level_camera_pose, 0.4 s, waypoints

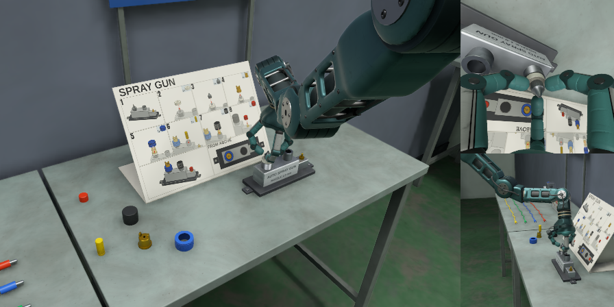R 120 559 865, -20 97 -13, -82 -24 -53, 24, tips 0 -21 136, 18 10 136, -18 10 136. Base. Camera 1498, 2 54 84, 100 -4 0
R530640466480597487418476447024t500500500i500500500m500500500 B500500500

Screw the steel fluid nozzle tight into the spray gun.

R530640466479597488416476452015t500505500i496498500m504498500
